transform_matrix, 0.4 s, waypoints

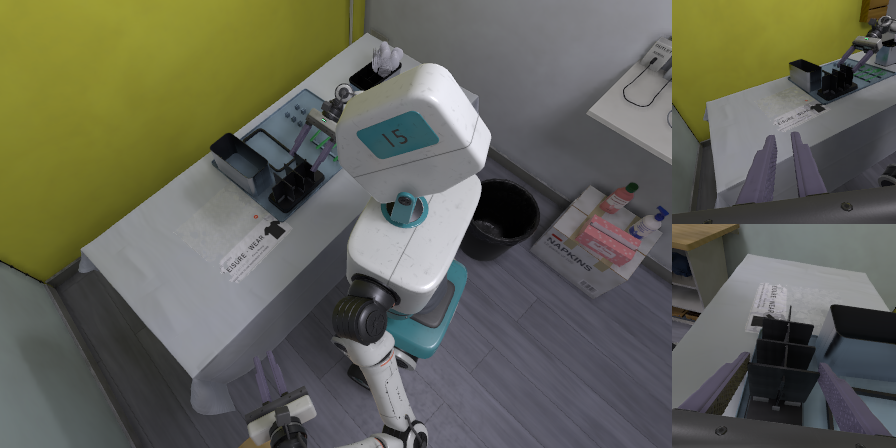R 496 -227 875, 19 80 -58, 97 -23 0, 91. L 206 399 1047, 73 -53 -44, -59 -81 0, 20. Base. Camera -19 447 1990, 24 -40 -88, -88 -48 -1
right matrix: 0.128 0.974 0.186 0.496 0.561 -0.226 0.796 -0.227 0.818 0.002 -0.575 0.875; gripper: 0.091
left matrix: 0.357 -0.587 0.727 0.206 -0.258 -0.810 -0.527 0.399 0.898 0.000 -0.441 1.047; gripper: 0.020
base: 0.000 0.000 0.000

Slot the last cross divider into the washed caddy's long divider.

right matrix: 0.129 0.974 0.187 0.496 0.562 -0.227 0.796 -0.227 0.817 0.003 -0.576 0.865; gripper: 0.085
left matrix: 0.358 -0.588 0.725 0.205 -0.259 -0.809 -0.528 0.399 0.897 0.001 -0.442 1.048
